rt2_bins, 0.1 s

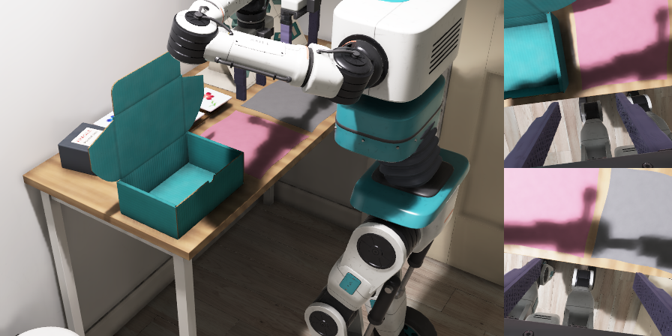R 355 -120 246, 0 0 -100, 0 -100 0, 128. L 354 114 246, 0 0 -100, 0 -100 0, 77. Base. Camera -510 1440 1106, 45 -69 -57, -84 -54 0

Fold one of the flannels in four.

0 126 129 119 128 128 128 44 127 128 119 128 128 128 122 128 128 128
